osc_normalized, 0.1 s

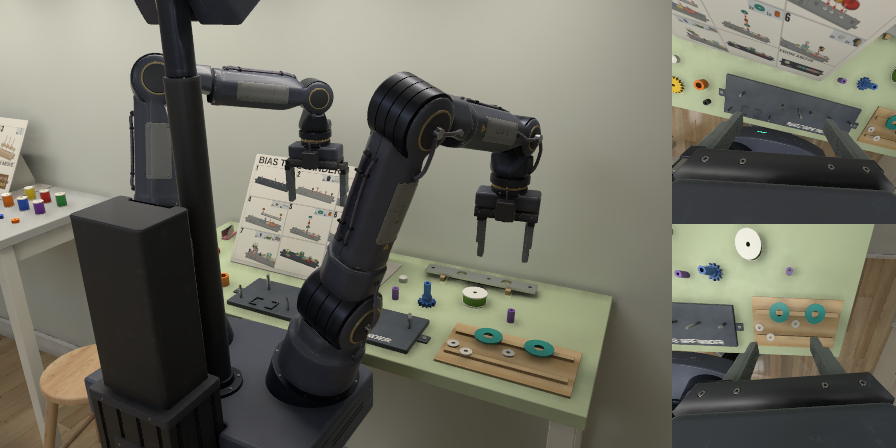R 351 -393 207, 0 1 -100, 13 -99 -1, 70. L 374 23 247, 0 0 -100, 18 -98 0, 110. Base. Camera -662 -608 663, 81 46 -37, 48 -87 -2

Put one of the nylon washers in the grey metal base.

[-0.028, -0.032, -0.134, -0.005, 0.003, 0.056, 0.39, 0.004, 0.139, -0.030, -0.002, -0.001, 0.065, -1.00, 0.000, 0.000, 0.000]
